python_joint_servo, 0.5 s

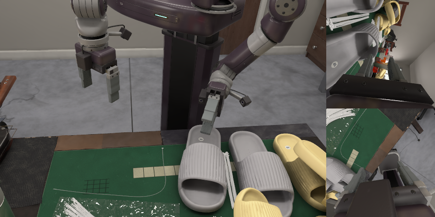R joints -37 44 15 89 0 31 37, 406 76 941, 0 0 -100, 0 -100 0, 94. L joints 103 56 90 68 -78 -82 -125, 253 323 859, 93 30 -22, 21 7 98, 44. Torso joints 791. Camera 796 578 1349, -64 -48 -60, -62 78 4
right.servo_j([-0.651, 0.772, 0.270, 1.557, 0.001, 0.545, 0.649])
right.gripper.move(0.094)
left.servo_j([1.795, 0.979, 1.573, 1.193, -1.369, -1.439, -2.176])
left.gripper.move(0.044)
torso.move(0.791)

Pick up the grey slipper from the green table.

right.servo_j([-0.650, 0.772, 0.269, 1.556, 0.001, 0.545, 0.648])
left.servo_j([1.475, 1.052, 1.579, 1.134, -1.033, -1.660, -2.109])
